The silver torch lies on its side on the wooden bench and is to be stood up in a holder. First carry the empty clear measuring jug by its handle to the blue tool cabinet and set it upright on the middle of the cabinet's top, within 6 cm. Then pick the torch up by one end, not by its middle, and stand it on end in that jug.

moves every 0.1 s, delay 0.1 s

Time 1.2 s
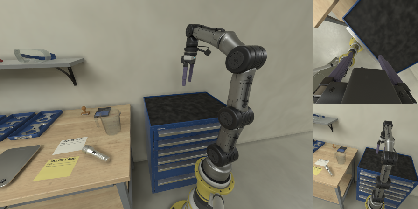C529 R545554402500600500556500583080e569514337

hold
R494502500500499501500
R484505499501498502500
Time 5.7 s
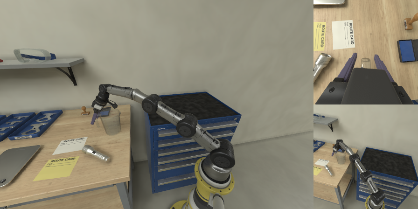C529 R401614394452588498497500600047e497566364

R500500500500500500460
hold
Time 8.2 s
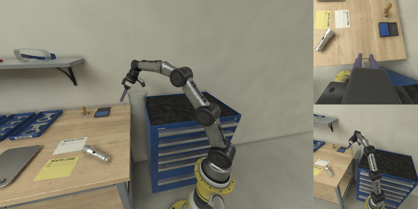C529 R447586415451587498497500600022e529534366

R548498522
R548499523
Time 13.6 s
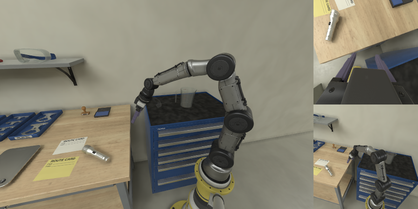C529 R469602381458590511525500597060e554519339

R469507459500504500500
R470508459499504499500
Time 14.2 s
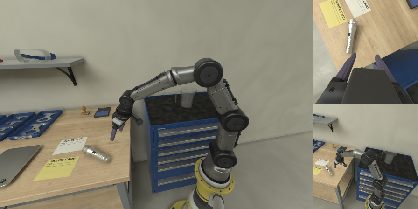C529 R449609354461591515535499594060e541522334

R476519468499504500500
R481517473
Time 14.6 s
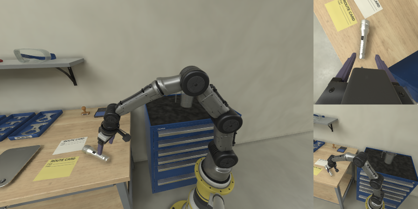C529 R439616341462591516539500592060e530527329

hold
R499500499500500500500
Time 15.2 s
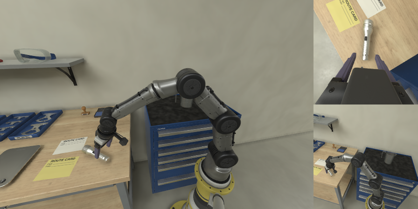C529 R438618339463591516539500592060e527529328

R501525500
R501531500500501500500
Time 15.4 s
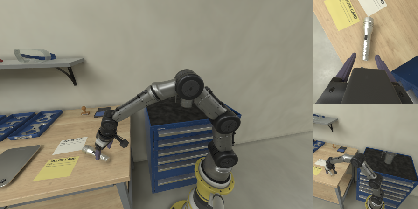C529 R438622339463591516539500592060e526530328

R501529500
R501522500e489505500
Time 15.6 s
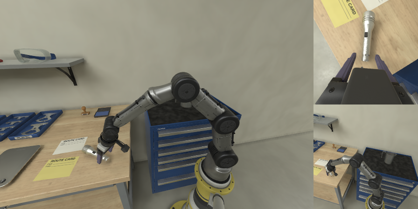C529 R438629339463591516540500592060e524532328

R500512500
R500505500
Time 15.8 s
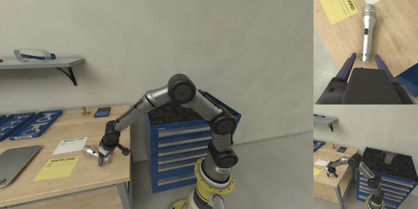C529 R438633339463591516540500592060e521533328

hold
hold
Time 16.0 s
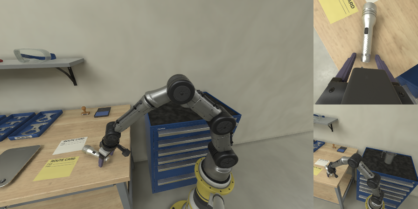C529 R438634339463591516540500592060e520533328

R500500500500500500460
R500500500500500500460
R500500500500500500460
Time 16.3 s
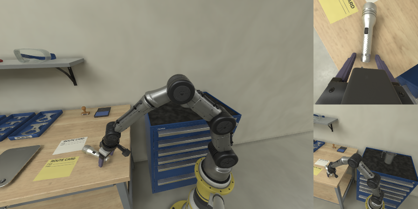C529 R438634339463591516540500592059e520533328

R500500500500500500460
R500500500500500500470
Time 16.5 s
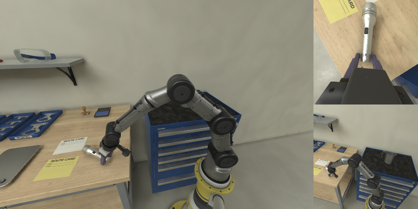C529 R438634339463591516540500592030e520534328

hold
R500497500
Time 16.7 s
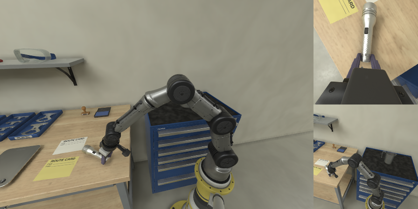C529 R438634339463591516540500592029e520534328

R500491500
R499482501
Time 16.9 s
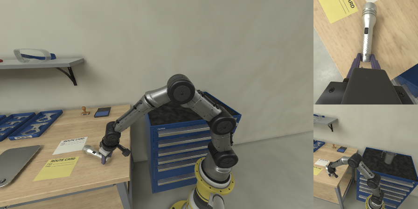C529 R438633339463592516540500592029e521533328

R499476501
R499474500
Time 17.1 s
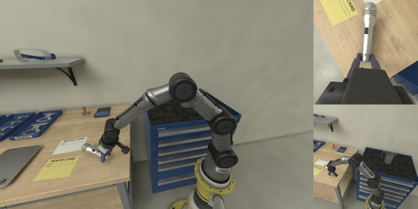C529 R438629339463592516540500592029e522532328

R499477500
R500484500
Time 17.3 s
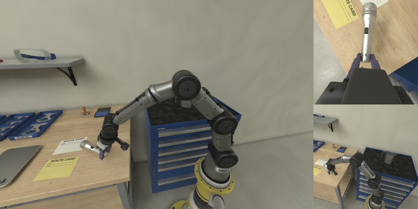C529 R438624339463592516540500592029e524530328

R500493500
hold
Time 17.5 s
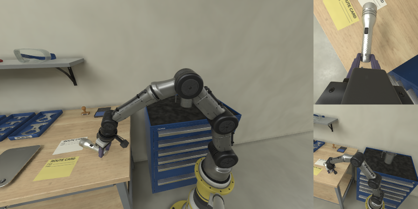C529 R438621339463592516540500592029e526529328

hold
hold
R506493505500498499500
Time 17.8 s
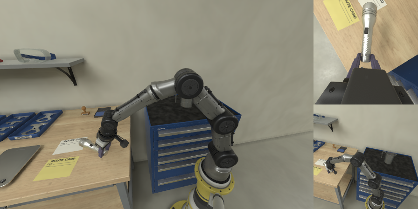C529 R438621339463592516540500592029e526529328

R514486511499495497500
R521478517498493494500
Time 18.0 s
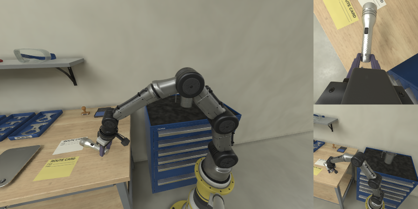C529 R440619340464592515538500592029e526528329

R525473522497492492500
R529469525497491490500
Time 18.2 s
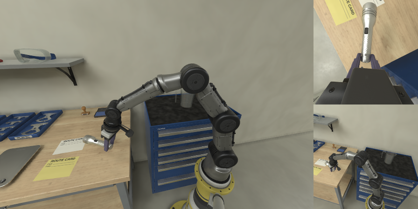C529 R445614344469594511532500595029e530526331

R532468527498490490500
R533468528498489489500
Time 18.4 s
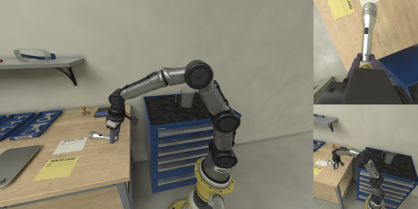C529 R452607350476597506525500597029e534524334

R534468529498489488500
R534469529499489488500
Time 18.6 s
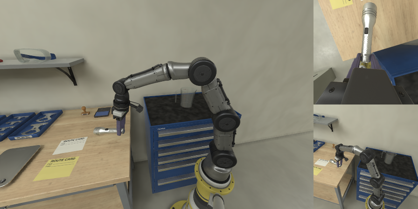C529 R459600356484599502517500599029e537522336

R534469530500489489500
R534470531500489488500
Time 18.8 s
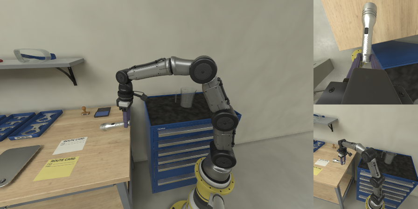C529 R467593363493600500508500600029e539521338

R535471531500489487500
R535471531501488487500
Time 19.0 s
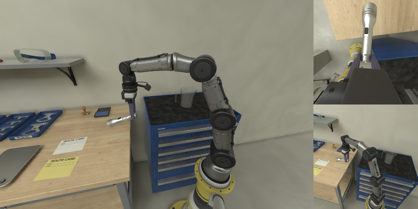C529 R474587369502600500500500600029e540521341

R535470532502488488500
R535471533503488487500
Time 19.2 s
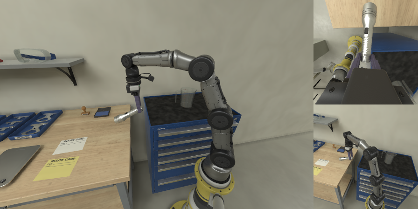C529 R482580376512599501490500600029e540521343

R536472533503488487500
R536472534504488487500
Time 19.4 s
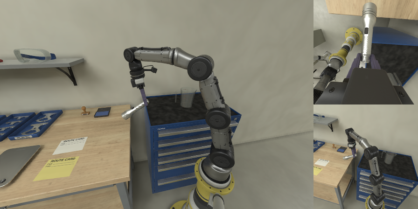C529 R490574383521598504481500598029e540521345

R536472534504488487500
R536474535505488487500
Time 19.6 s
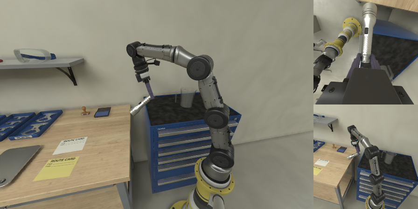C529 R498568391530595509472500596029e540521347

R536475535506488488500
R536475535506488488500
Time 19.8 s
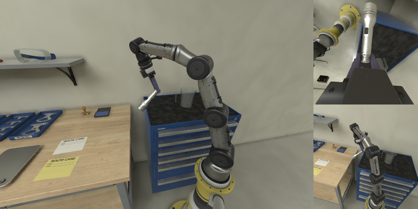C529 R506562398538591515463500593029e541521349

R536477536506488488500
R536479537507487488500
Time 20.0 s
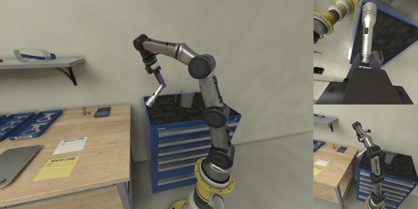C529 R514557406544587522455500589029e543521349

R536480537508487488500
R535483538508487489500
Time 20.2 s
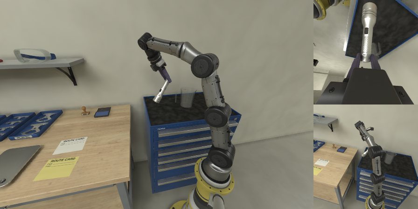C529 R522552414549581531446500584029e545520350

R535484538509487490500
R536486538510488490500
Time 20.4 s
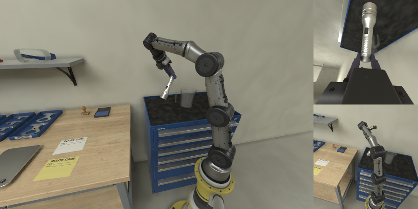C529 R530549422552575541439500579029e549519349

R536487538510488490500
R535489539510487490500
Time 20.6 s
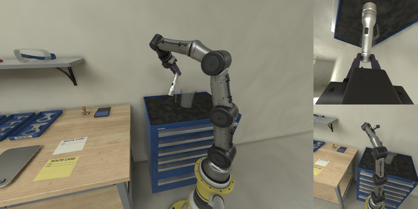C529 R538546431554567551432499573029e553517347

R534491539510487491500
R535493539510487491500
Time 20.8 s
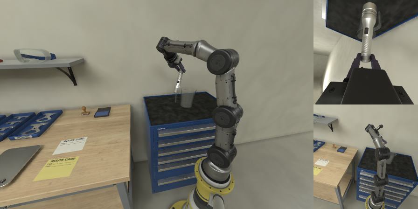C529 R546544439553559560425499566029e557516345

R534494538511487492500
R531495535511488493500
